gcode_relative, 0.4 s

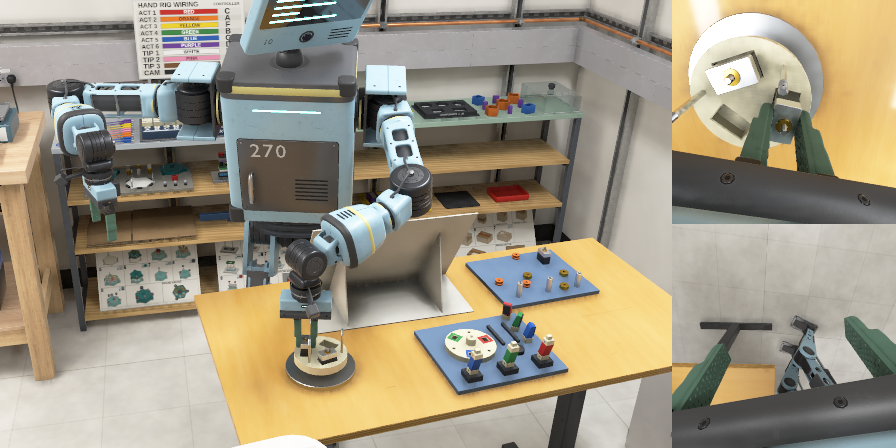R 304 -431 225, 0 -1 -100, -81 -58 1, 110. L 540 83 78, 1 0 -100, 1 -100 0, 21. Base. Camera 1931 187 1074, -89 -3 -45, -4 100 2

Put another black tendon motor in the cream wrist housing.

T2 G91 G1 X-0.1 Y-0.1 Z-8.9 A0.0 B0.0 C0.0 S12.5
